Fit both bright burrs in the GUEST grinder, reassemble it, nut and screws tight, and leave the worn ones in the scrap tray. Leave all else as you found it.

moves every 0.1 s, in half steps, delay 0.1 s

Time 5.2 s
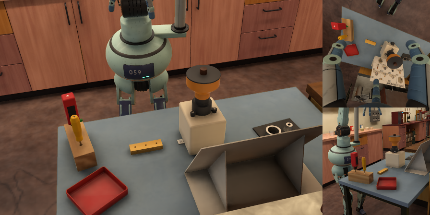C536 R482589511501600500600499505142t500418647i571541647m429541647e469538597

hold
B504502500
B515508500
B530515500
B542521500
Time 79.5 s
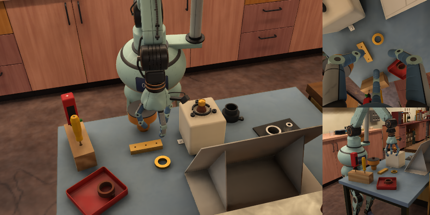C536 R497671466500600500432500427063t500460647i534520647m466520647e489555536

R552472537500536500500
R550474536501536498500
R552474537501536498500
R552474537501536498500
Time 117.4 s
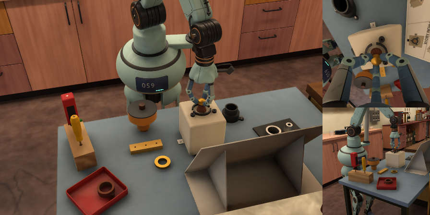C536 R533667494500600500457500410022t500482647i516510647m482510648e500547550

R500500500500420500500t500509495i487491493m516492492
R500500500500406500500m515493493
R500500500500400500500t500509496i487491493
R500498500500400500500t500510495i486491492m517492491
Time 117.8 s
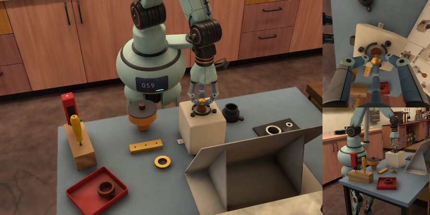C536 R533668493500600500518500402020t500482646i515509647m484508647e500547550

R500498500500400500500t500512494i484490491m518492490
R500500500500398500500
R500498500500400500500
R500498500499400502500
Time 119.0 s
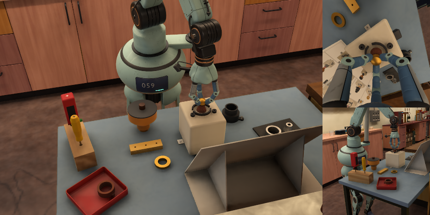C536 R533668493500600500562500579019t500482646i515508647m485509646e500547550

R502500501500400500500
R500500500500400500500
R500500500500412500500i483491490m516490491
R502500501500428500500
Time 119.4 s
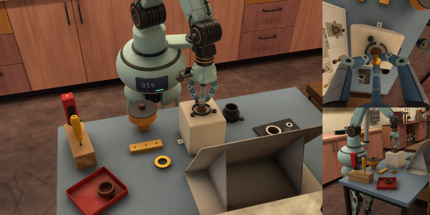C536 R533667493500600500492500600019t500482646i515508647m485509646e500547550

R502500501500460500500
R500500500500486500500
hold
Rt500510495i485492492m513492493
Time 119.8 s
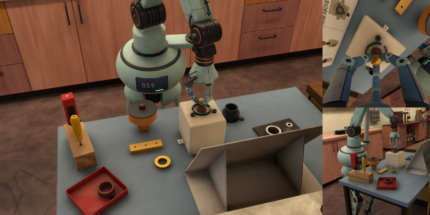C536 R533667493500600500467500594019t500482646i515508646m485509646e500547550

Rt500508496i488494494m511494495
R502494501
R502490501
Rt500510496i487493493m512493494
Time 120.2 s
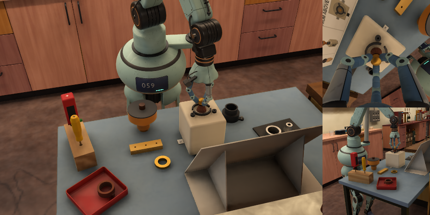C536 R533667494500600500467500594019t500482646i515508646m484509647e500546551

R500498500t500509496i488493494
hold
hold
R500490500500504500500
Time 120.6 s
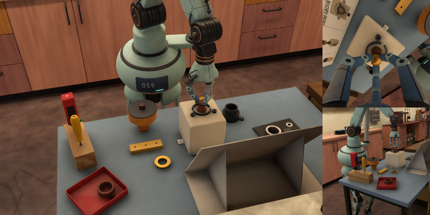C536 R533666494500600500467500594019t500482646i515509646m484509647e500546551

R500482500500510500500
R496484502500522500500
R495488504500532500500
R494492505500536500500t500511496i486492493m514492493
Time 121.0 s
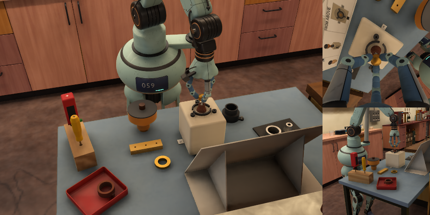C536 R533663494500600500482500598019t500482646i515509646m484509647e499545553

R493496507500536500500t500512495i484491492m516491492
R490500507500536500500t500513494i484490491m516491491
R491502506500534500500
R493502507500534500500
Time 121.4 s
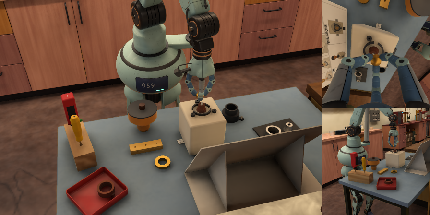C536 R531663495500600500509500600019t500482646i515508647m484509647e498544554

R491502509500536500500
R490504507500536500500
R491504506500536500500
R493504507500536500500
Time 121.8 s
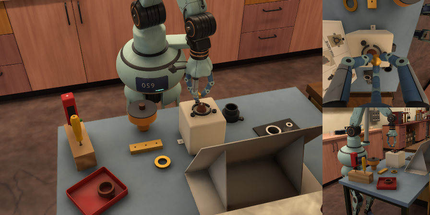C536 R529664497500600500536500593019t500482646i515508647m485509647e497544555

R493504507500536500500
R491504506500536500500
R491504506500534500500
R491504509500536500500
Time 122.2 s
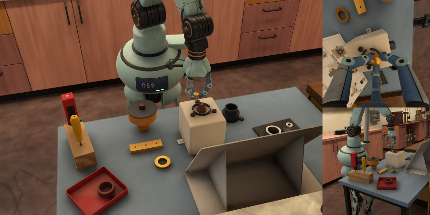C536 R527665498500600500560500580019t500482646i515508647m485509647e496543556

R491504509500536500500
R491504506500534500500
R492506504500534500500
R493506507500536500500
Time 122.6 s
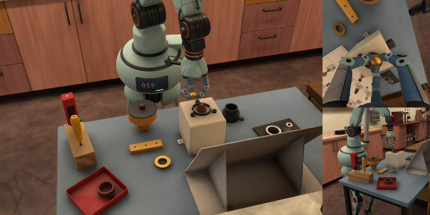C536 R525666500500600500579500561019t500482646i515508647m485509647e495543556

R491504509502536501500
R493504507502536501500
R494506505500536500500
R493506507500536500500
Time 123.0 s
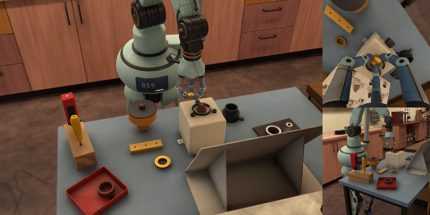C536 R523667501500600500593500537019t500482646i515508647m485509647e495543556

R491506506500536500500
R491506506500536500500
R494508505500534500500
R494508505500534500500
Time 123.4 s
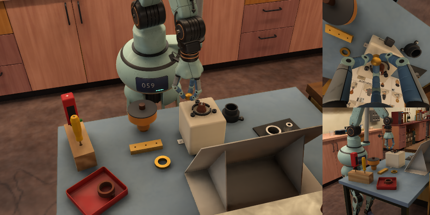C536 R521669502500600500599500510019t500482646i515508647m485509647e495543557

R494508505500536500500
R495508504500536500500
R496510502500534500500
R498512503500532500500
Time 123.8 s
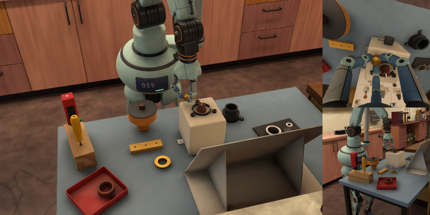C536 R520671503500600500599500483019t500482646i515508647m485509647e495543556

R499516502500526500500
R500520500500514500500
R500520500
R499512502
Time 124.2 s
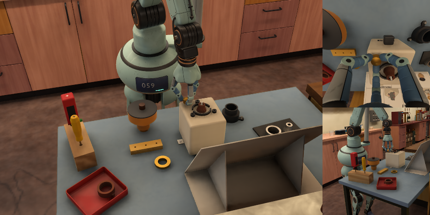C536 R520675503500600501596500471019t500482646i515508647m485509647e496544553

hold
R500500500
hold
Rt500510495i487492493m512493494
Rt500503498i496497498m504498498
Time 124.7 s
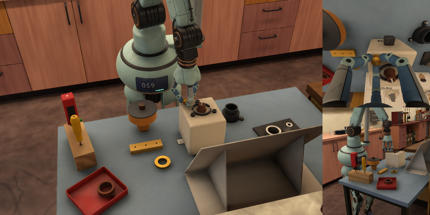C536 R520675503500600500596500471019t500482646i515508647m485509647e496545553

Rt500499500i501500500m499501500
Rt500497500i503502500m497502500
Rt500495500i504502500m496502500
Rt500494500i506503499m495503499
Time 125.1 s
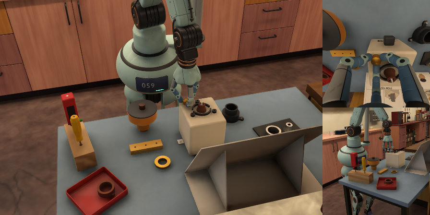C536 R520675503500600500596500471024t500480646i517510647m482510647e496545553

Rt500497501i504503500m497502500
hold
Ri501501500
hold
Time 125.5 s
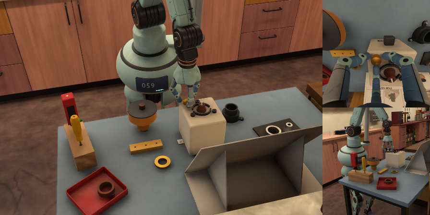C536 R520675503500600500596500471033t500476647i521513646m479512647e496545553

hold
R500486500t500497500i502501500m498501500
R501470498
R506454495
R515448489
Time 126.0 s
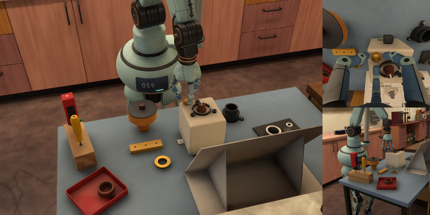C536 R521669503500600500596500471037t500473647i523513647m477513647e494543557

R532450476
R543462464
R548478461
R545492466
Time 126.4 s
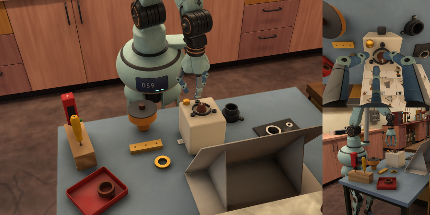C536 R529661497500600501596500471038t500473647i523514647m477513647e496543556

R528510478
R513520489
R502514497
R500504500
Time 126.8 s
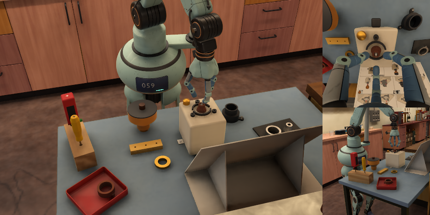C536 R533663494500600501596500471038t500473647i523514647m477513647e499546552

hold
hold
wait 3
R498520499
R498538499
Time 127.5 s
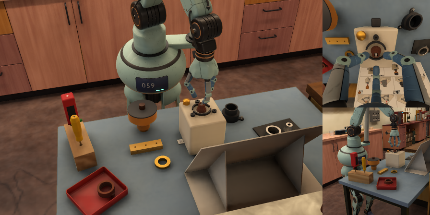C536 R533664494500600500596500471038t500473647i523514647m477513647e499546551

R500542500
R500532500
R500518500
R500506500
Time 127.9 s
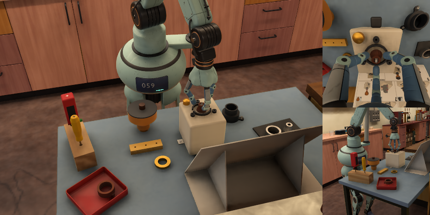C536 R533672494500600501596500471038t500473647i523514647m477513647e501548548

hold
hold
Rt500506500i496497500m505497500
hold
Rt500506500
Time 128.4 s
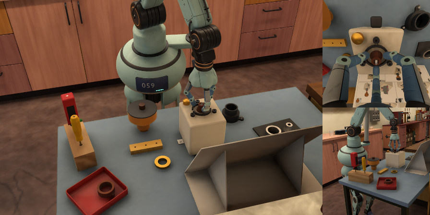C536 R533672494500600500596500471034t500476647i522513647m478512647e501548548

Rt500506500i496498500m505497500
Rt500506500i496498500m505497500
Rt500506500i496498500m505497500
Rt500501499i495498500m501500499
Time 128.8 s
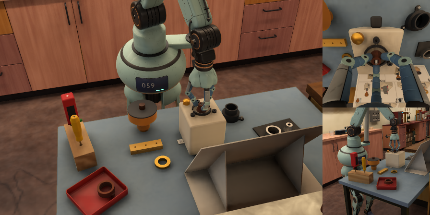C536 R533672494500600500596500471022t500482647i517510647m483510647e501548548

Ri495498500
Rt500508496i493496496m510494495
Rt500520491i480488487m524486486
Rt500526487i474485481m530482480
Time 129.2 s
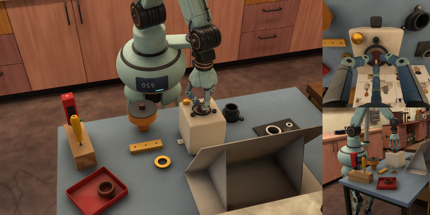C536 R533672494500600500596500471018t500483647i515508646m484509647e501548548

Rt500524487
hold
hold
R500486500
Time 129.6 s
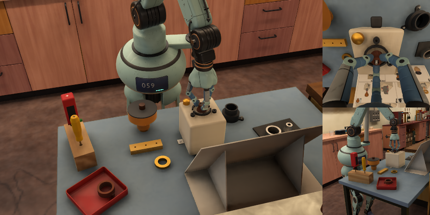C536 R533672494500600500596500471017t500485646i515508646m485509646e501548548

R500472500
R502462501
R500456500t500524486i472484479m530482478
R500456497t500527484i469482476m533480475
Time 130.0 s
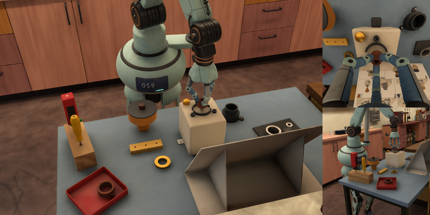C536 R533665494500600500596500471017t500485646i515508646m485509647e499546552

R495460496499498502500t500529481i467481471m536478470
R474468484499496502500t500530480i465480470m537478469
R452482468500492500500
R431504455501490498500
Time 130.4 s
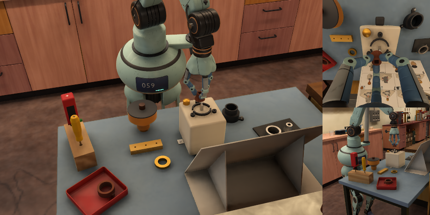C536 R528658490500600500597500475017t500485646i514508646m485509646e496544554

R420520447500488500500
R416528445499488502500
R418530446499488502500
R416532445500486500500
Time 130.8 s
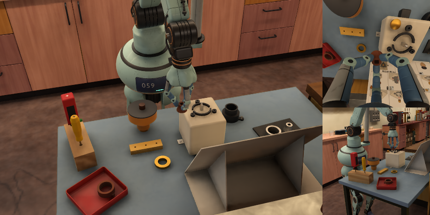C536 R510663478500600500599500483017t500485646i514508646m485509646e492548546

R415532444500486500500
R416530445499488502500
R415530446499488502500
R418530446499488502500
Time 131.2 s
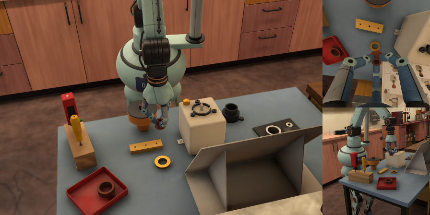C536 R491670465501600500600499494017t500485646i514508646m485509646e486555535

R418530446499488502500
R416532445499488502500
R416530445499488502500
R416530445499486502500
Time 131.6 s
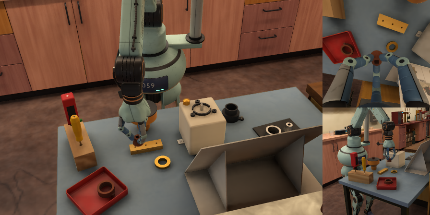C536 R473677453500600501600500503017t500485646i514508646m485509646e479565525

R416530445499486502500
R415532444499488502500
R416532445499488502500
R418532446499488502500
